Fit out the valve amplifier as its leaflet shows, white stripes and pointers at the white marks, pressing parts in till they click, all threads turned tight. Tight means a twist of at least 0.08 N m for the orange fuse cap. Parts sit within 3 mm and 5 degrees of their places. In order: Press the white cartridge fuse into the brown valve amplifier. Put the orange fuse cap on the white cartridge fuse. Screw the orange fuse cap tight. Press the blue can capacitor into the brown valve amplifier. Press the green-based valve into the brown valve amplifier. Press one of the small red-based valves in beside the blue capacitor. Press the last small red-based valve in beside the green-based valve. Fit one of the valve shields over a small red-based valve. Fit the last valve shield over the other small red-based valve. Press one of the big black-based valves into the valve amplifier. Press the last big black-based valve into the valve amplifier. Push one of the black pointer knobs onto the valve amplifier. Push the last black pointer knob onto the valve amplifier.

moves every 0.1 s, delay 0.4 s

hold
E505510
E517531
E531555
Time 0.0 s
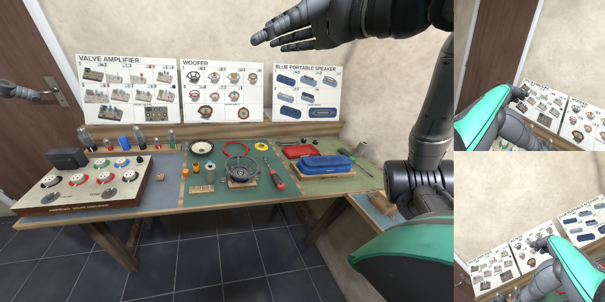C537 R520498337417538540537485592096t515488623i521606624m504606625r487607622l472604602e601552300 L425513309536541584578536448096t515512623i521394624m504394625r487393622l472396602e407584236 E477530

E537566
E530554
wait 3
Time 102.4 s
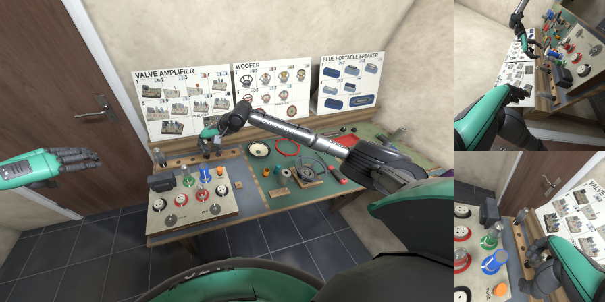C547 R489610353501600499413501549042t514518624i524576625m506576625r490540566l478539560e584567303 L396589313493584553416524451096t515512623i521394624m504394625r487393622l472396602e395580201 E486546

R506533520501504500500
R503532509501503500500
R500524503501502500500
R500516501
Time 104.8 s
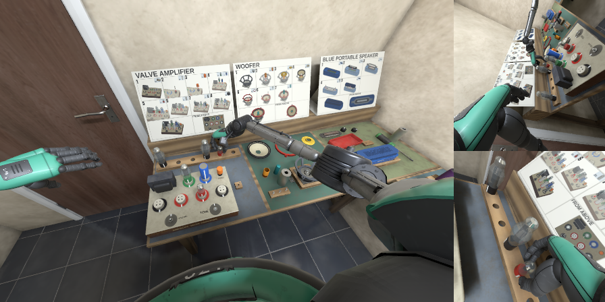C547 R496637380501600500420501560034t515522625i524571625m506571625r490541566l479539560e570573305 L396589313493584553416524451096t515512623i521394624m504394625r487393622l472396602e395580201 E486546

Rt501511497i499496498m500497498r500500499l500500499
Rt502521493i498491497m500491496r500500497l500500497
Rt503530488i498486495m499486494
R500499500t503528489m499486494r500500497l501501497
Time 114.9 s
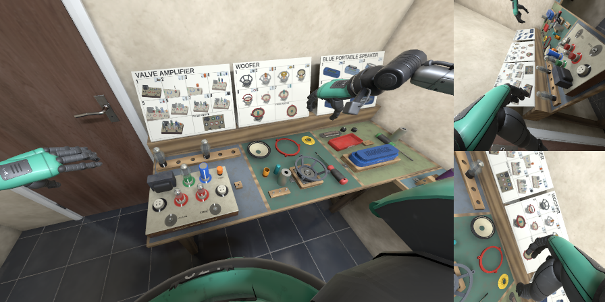C547 R590573365532590529437497578058t515510624i524583625m506583625r490540566l478539559e627524258 L396589313493584553416524451096t515512623i521394624m504394625r487393622l472396602e395580201 E486546

R547497519503498495500
R541499517502498496500
R534501514502498497500
R525504510502499497500
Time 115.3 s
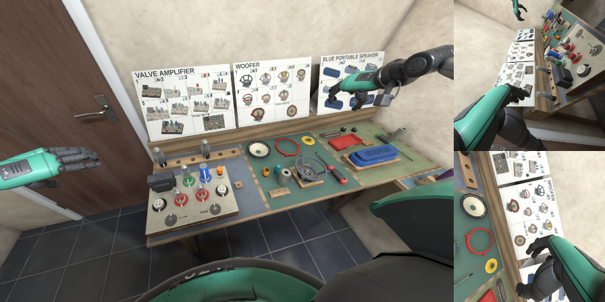C547 R612570374537587533434499575058t515510624i524583625m506583625r490540566l478539559e627525259 L396589313493584553416524451096t515512623i521394624m504394625r487393622l472396602e395580201 E486546

R514507505
R505507502
R501503500
hold
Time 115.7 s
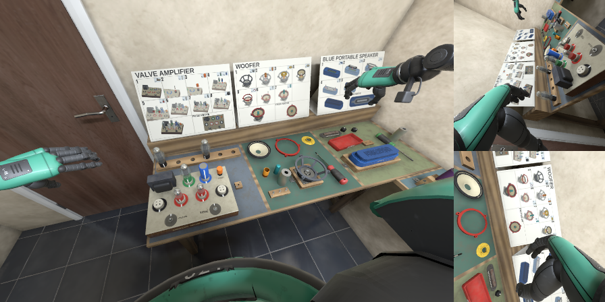C547 R630569381540584537432500573058t515510624i524583625m506583625r490540566l478539559e626528264 L396589313493584553416524451096t515512623i521394624m504394625r487393622l472396602e395580201 E486546

hold
R500500500500499500500 B500499500
B500495500
R501500500500500500500 B500488500
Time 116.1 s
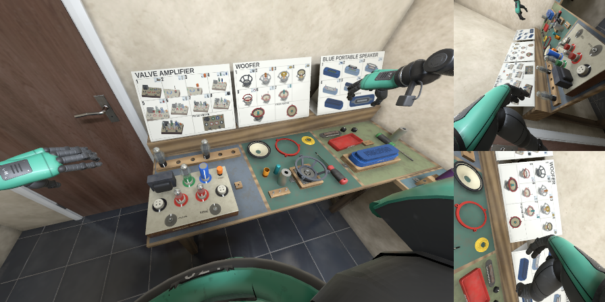C547 R634572382542583538432501573058t515510624i524583625m506583625r490540566l478539559e626529265 L396589313493584553416524451096t515512623i521394624m504394625r487393622l472396602e395580201 E486546

B500482500
B500476500
B500470500
B501464501
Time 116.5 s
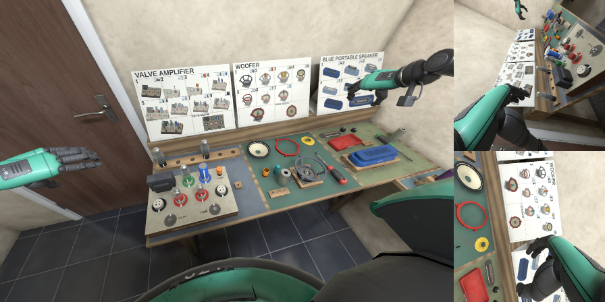C547 R634571382542582538431501573058t515510624i524583625m506583625r490540566l478539559e626529265 L396589313494584553416524451096t515512623i521394624m504394625r487393622l472396602e395580201 E486546

B501460501
B500456500
B500451500
B501447501
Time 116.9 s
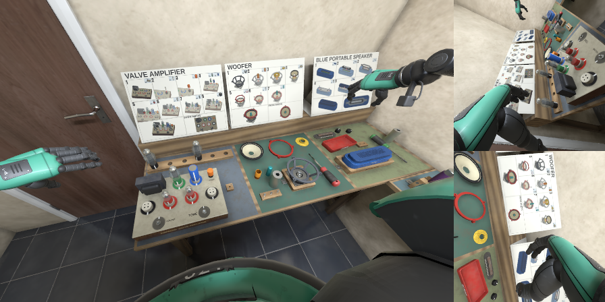C547 R634571382542582538432501573058t515510624i524583625m506583625r490540566l478539559e624529265 L396589313494584553416524451096t515512623i521394624m504394625r487393622l472396602e393580201 E486546

B501445501
R501501501 B500443500
B500441500
B500440500
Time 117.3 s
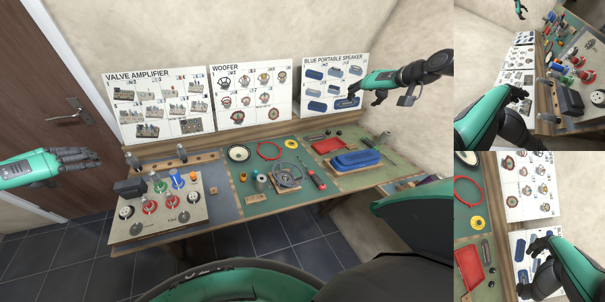C547 R634571382542582538432501573058t515510624i524583625m506583625r490540566l478539559e624529265 L396589313494584553416524451096t515512623i521394624m504394625r487393622l472396602e393580201 E486546

B501441500
B501441501
B501442501
B500444500
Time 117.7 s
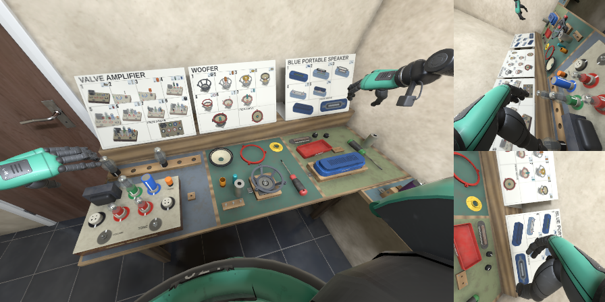C547 R634572382542583538432501573058t515510624i524583625m506583625r490540566l478539559e623529264 L396589313493584553416524451096t515512623i521394624m504394625r487393622l472396602e392580201 E486546

B500447500
B500450501
B500454501
B500459500
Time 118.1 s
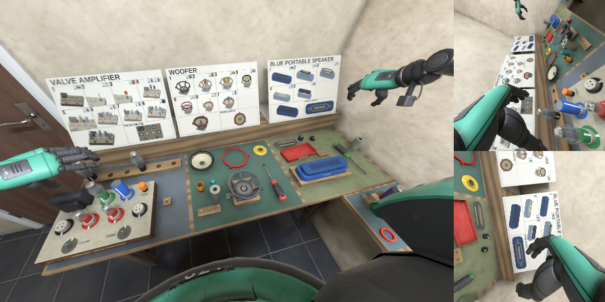C547 R634572382542583538432501573058t515510624i524583625m506583625r490540566l478539559e623529264 L396589312493584553416524451096t515512623i521394624m504394625r487393622l472396602e392580200 E486546

B501463500
B501468500
B500474500
B500481500
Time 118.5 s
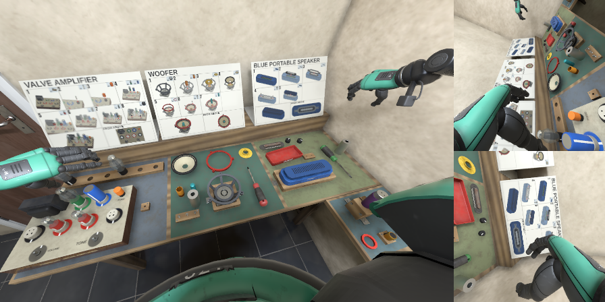C547 R634572382541583538432501573058t515510624i524583625m506583625r490540566l478539559e623529265 L395589313493584553416524451096t515512623i521394624m504394625r487393622l472396602e392580201 E486546

B500487500
B500493500
hold
hold
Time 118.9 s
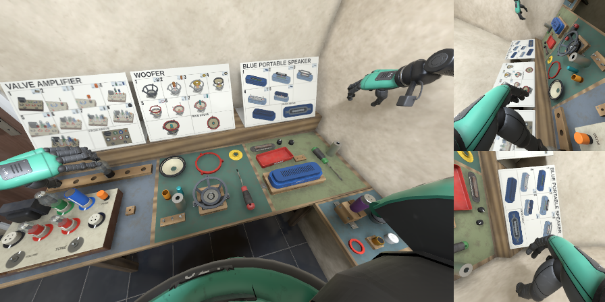C547 R634572382541583538432501573058t515510624i524583625m506583625r490540566l478539559e624529265 L395589312493585553416524451096t515512623i521394624m504394625r487393622l472396602e393580201 E486546

hold
hold
hold
R502508500
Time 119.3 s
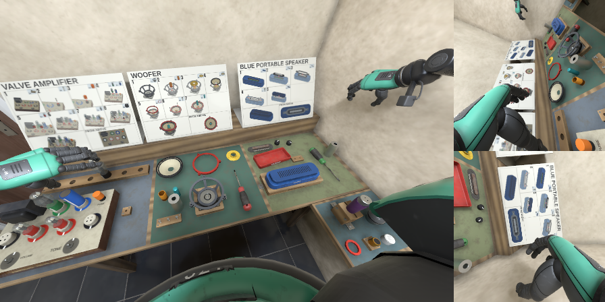C547 R634572382541583538432501573058t515510624i524583625m506583625r490540566l478539559e626529265 L396589313493584553416524451096t515512623i521394624m504394625r487393622l472396602e394580201 E486546

R503516500
R504527500
R504536499
R504546499
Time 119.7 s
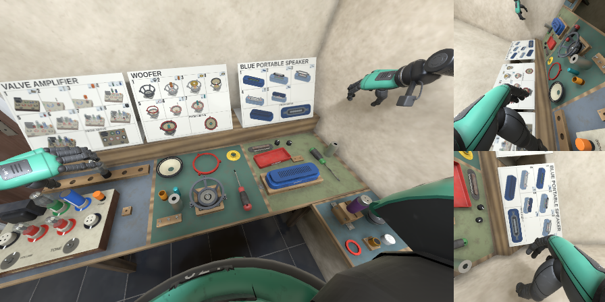C547 R634572382542583538432501573058t515510624i524583625m506583625r490540566l478539559e626529265 L396589313493584553416524451096t515512623i521394624m504394625r487393622l472396602e394580201 E486546

R505552500
R506555500
R505555500
R505553499
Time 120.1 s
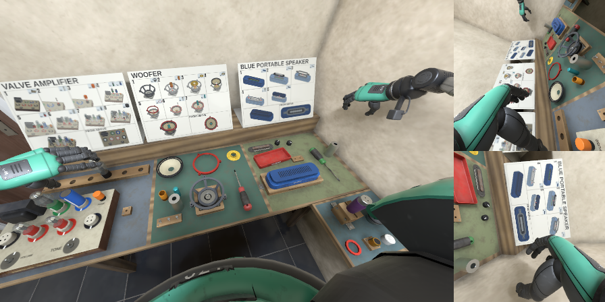C547 R635584382542583538432501573058t515510624i524583625m506583625r490540566l478539559e626530266 L396589313493584553416524451096t515512623i521394624m504394625r487393622l472396602e395580201 E486546

R505548499
R505540499
R504533499
R502523500
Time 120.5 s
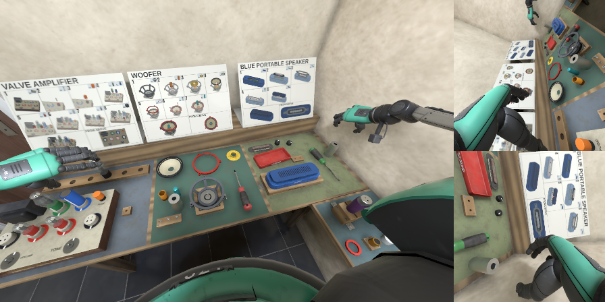C547 R638607382542583538431501573058t515510624i524583625m506583625r490540566l478539559e624536270 L396589313493584553416524451096t515512623i521394624m504394625r487393622l472396602e395580201 E486546

R500514500
R500506500
hold
hold
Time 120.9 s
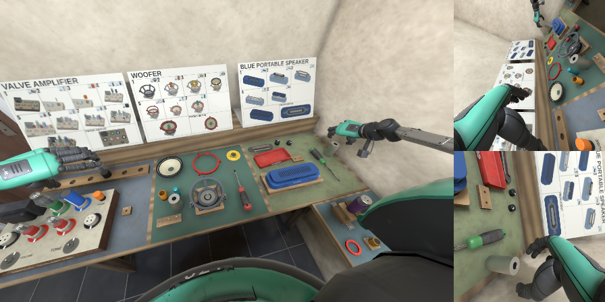C547 R640623381542582538431501573058t515510624i524583625m506583625r490540566l478539559e622543274 L396589313493584553416524451096t515512623i521394624m504394625r487393622l472396602e395580201 E486546

hold
R499509500t500501500i500499500m500499500
R499518500t500512499i500494500m500495499r500500499l501500499
R499518500t500503500i500497500m500498500r500501500l501500500
R500511500t500507500i500496500m500496500r500501500
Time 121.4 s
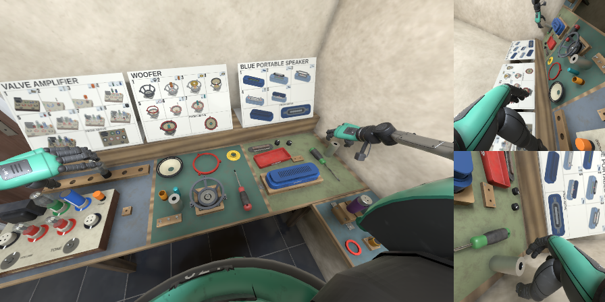C547 R640625382542582538431501573058t515510624i524583625m506583625r490540566l478539559e621546275 L396589313493584553416524451096t515512623i521394624m504394625r487393622l472396602e395580201 E486546

R500504500t500498500i500499500m500499500r500500501
Rt500498500m500499500
hold
R500500500
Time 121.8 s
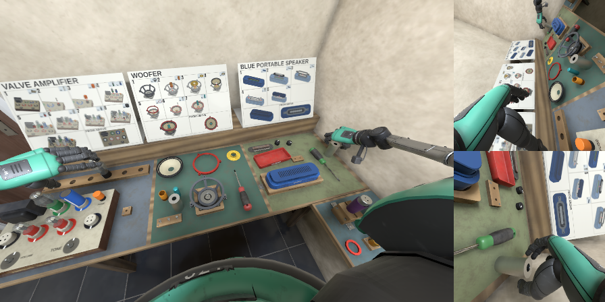C547 R640631382542582538431502573047t515517624i524579625m506580625r490540566l479539559e619549277 L396589313493584553416524451096t515512623i521394624m504394625r487393622l472396602e395580201 E486546

Rt500503500i500498500m500497500
Rt500509500i500492500m500492500
Rt500503500i500499500m500499500
Rt501511499i500495500m500495499r500500498l500500499
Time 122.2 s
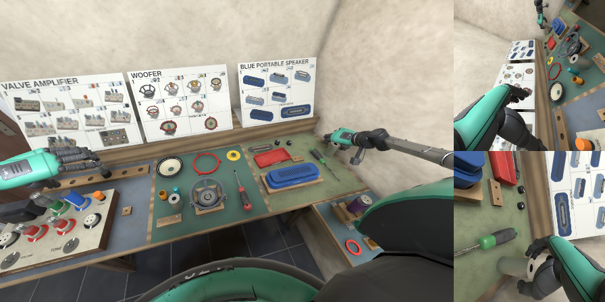C547 R640632382542582538431501573048t515515624i524578625m506579625r490540566l479539559e619550277 L396589313493584553416524451096t515512623i521394624m504394625r487393622l472396602e395580201 E486546

Rt500502500m500496500r500500499l500500501
Rt500499500l500500501
Rt500506499m500498499l500501500
Rt501520496i499493499m500495498r500500498l500500498
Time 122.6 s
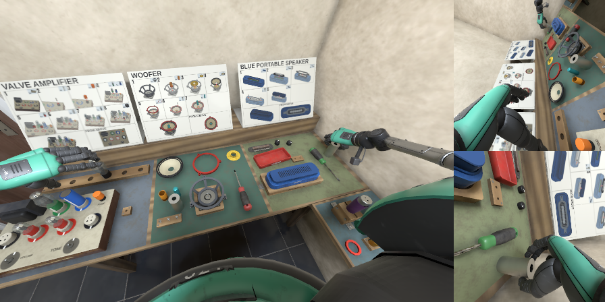C547 R640632382542582538431501573039t515520624i524574625m506575625r490540566l479539559e619550277 L396589313493584553416524451096t515512623i521394624m504394625r487393622l472396602e395580201 E486546

Rt503530491i499488497m500490496r500500497l501500497
Rt503528491i498487497m500488496r500500497l501500497
R500498501t503529491i498484496m499485496r500500497
R500492500t503528491m499485495r500500497l500500498
